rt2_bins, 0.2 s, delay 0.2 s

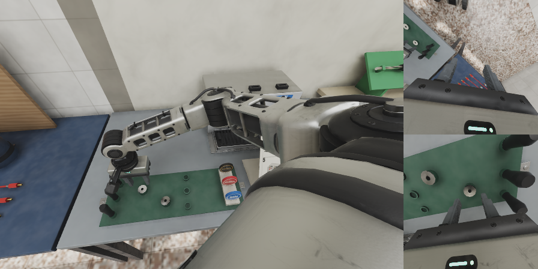R 444 -61 814, -1 0 -100, 57 82 0, 47. L 320 330 1159, 1 0 -100, 0 100 0, 61. Base. Head -42 47. Camera 100 -53 1344, 51 -45 -73, -66 -75 0

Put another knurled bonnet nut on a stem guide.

0 126 129 115 128 128 128 147 128 128 128 128 128 128 114 128 128 128 128 128
